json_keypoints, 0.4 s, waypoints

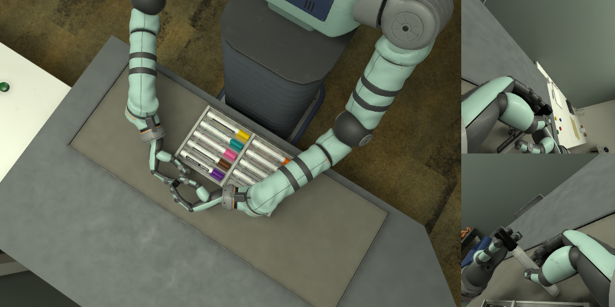R 512 -21 886, -2 99 -11, 94 -2 -34, 11, tips 13 26 105, 17 49 106, 4 49 105. L 534 -6 941, -9 -97 21, -91 17 38, 11, tips 12 -26 104, 17 -50 106, 3 -51 105. Base. Camera 556 161 1893, -16 -10 -98, -54 84 0
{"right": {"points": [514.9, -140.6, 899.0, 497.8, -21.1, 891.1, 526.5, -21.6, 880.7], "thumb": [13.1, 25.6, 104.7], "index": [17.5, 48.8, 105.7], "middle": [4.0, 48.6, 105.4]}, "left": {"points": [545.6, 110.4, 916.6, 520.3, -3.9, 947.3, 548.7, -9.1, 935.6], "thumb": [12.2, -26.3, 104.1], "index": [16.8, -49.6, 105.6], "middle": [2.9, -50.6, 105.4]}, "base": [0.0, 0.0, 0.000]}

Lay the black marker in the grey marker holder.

{"right": {"points": [514.8, -141.1, 898.6, 502.7, -21.7, 888.8, 521.4, -22.0, 882.0], "thumb": [12.3, 38.8, 100.7], "index": [17.1, 41.3, 103.1], "middle": [3.4, 43.9, 103.7]}, "left": {"points": [545.1, 110.7, 915.5, 518.3, -3.3, 946.9, 549.8, -9.0, 933.9], "thumb": [12.2, -25.2, 104.1], "index": [16.9, -52.2, 105.6], "middle": [2.7, -53.0, 105.5]}, "base": [0.0, 0.3, 0.000]}
